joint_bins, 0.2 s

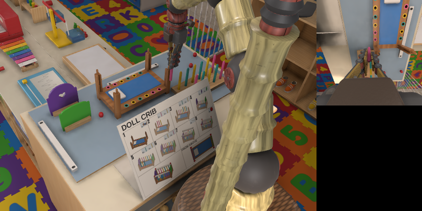R joints 19 31 19 77 0 53 -115, 669 -223 217, 1 -1 -100, 99 10 0, 9. Torso joints 231. Base. Camera -199 460 1037, 58 -42 -70, -54 -84 5

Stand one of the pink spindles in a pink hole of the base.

115 133 124 119 128 135 141 1 128 128 128 128
